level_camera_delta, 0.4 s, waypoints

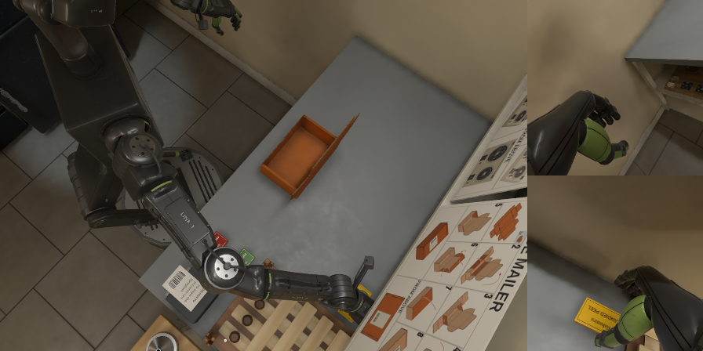R 321 1091 -13, 13 98 15, 77 0 -64, 87, tips 15 -4 124, 21 98 126, 4 98 125, -13 98 122, -28 99 105. L -94 1022 876, 10 99 5, -91 11 -41, 36, tips 15 -21 124, 21 -73 126, 4 -73 125, -12 -73 122, -28 -75 110. Base. Camera 1982, 3 95 32, 100 -3 0

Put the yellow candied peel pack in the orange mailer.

R498560500500500500460t499521500i500479500m500479500r500480500l500480504 L501499499500500500501t500501500i500500500l500500500 B500500500
